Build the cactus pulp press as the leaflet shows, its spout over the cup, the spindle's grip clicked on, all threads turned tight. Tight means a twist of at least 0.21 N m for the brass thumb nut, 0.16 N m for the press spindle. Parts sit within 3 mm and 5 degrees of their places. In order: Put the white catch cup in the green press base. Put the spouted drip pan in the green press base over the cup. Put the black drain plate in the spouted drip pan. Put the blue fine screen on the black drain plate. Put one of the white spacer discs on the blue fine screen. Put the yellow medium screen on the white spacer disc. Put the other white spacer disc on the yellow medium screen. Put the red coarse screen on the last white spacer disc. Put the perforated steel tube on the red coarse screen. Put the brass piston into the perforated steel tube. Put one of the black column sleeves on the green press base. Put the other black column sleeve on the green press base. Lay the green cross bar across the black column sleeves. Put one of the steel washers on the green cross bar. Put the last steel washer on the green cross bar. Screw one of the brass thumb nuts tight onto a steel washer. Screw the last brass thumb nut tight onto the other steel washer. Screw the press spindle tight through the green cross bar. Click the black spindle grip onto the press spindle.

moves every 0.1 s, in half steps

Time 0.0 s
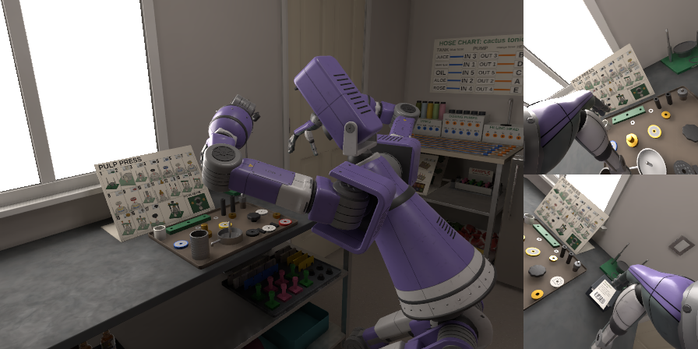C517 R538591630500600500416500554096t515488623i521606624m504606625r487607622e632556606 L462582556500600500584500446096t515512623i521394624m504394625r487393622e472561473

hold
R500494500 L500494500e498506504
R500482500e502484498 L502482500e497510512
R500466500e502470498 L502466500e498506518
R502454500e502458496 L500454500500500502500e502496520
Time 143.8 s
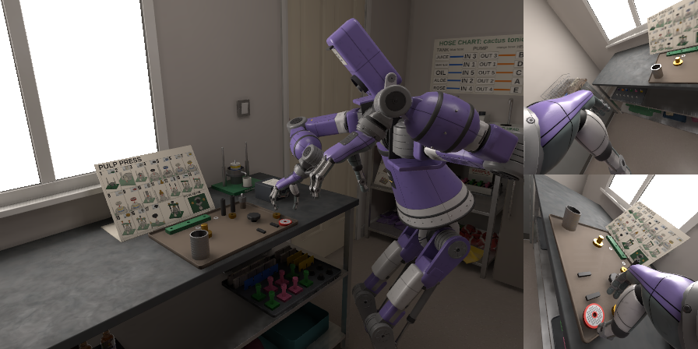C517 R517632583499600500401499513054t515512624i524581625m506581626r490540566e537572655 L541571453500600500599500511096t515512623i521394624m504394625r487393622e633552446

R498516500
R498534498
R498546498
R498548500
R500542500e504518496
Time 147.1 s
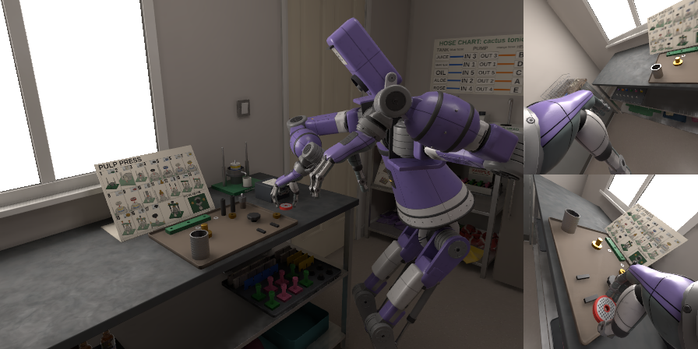C517 R517629583498600500401498513043t515514624i524573625m506572625r490541559e537571655 L541570453500600500599500511096t515512623i521394624m504394625r487393622e633552446

hold
hold
hold
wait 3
R491496515500504498500
R483492534500506496500
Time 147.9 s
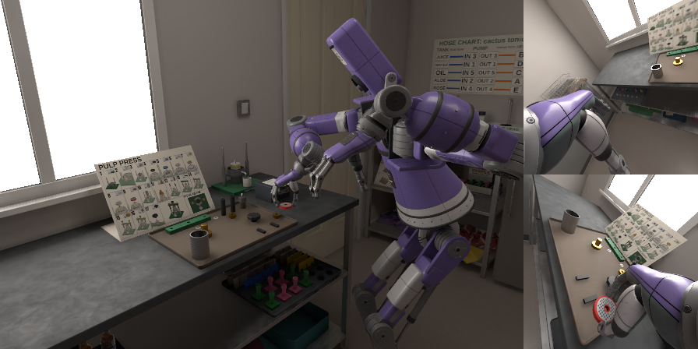C517 R516629584499600500401499514043t515514624i524573625m506572625r490541559e538570656 L541571453500600500599500511096t515512623i521394624m504394625r487393622e633552446

R472486559500510496500
R464482580500514498500
R457480593500518500500e551474569
R456480597500520500500e553470563
R456478597500518500500e554474557
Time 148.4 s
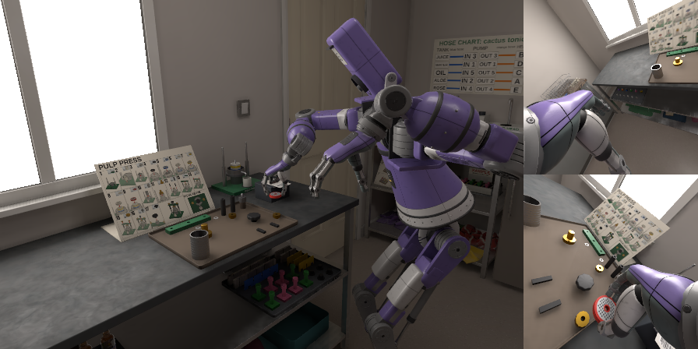C517 R507624605500600500404500527043t515514624i524573625m506572625r490541559e549564671 L541570453500600500599500511096t515512623i521394624m504394625r487393622e633552446

R456478597500518500500e553480549
R454478601500520502500e550482541
R456478599502518502500
R456480599502518500500
R456478597500518500500t499507500
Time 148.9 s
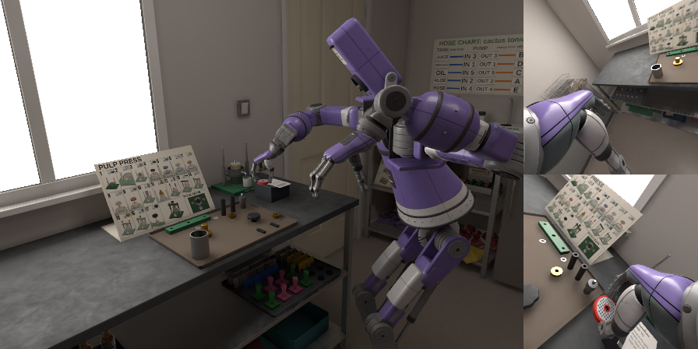C517 R495619631500600500410500543043t515514624i524573625m506572625r490541559e562560682 L541571453500600500599500511096t515512623i521394624m504394625r487393622e633552446

R454478597500520502500
R454478601500520500500
R456478597500518500500e515490509
R456478601502518502500e509486505
R456478597502518502500
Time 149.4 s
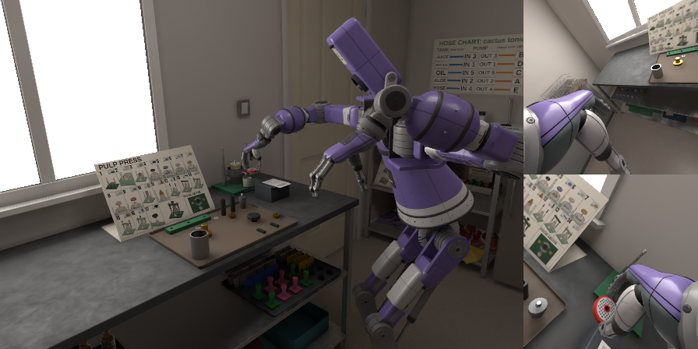C517 R483613657500600500418500558043t514515625i524573625m506572625r490541559e567557685 L541571453500600500599500511096t515512623i521394624m504394625r487393622e633552446

R454478599500520500500t502507499m500496499
R456478595500518500500
R456480595502518502500
R454478599502520502500
R456480597500518502500
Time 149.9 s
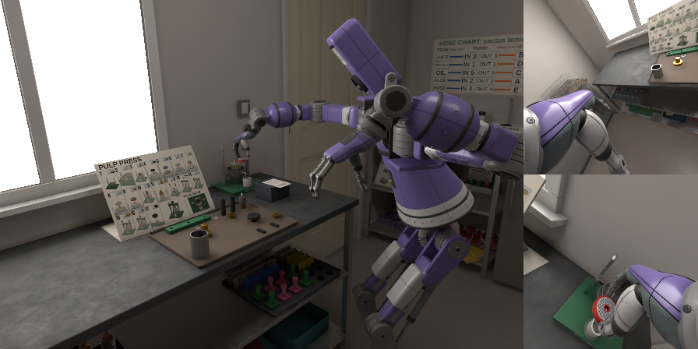C517 R471607684501600500430501571043t515515624i524573625m506571625r490541559e562557682 L541570453500600500599500511096t515512623i521394624m504394625r487393622e633552446

R459482591500516502500e461490476
R462486582502516502500
R470500561502512502500
R478520542502508500500
R488526521502504500500
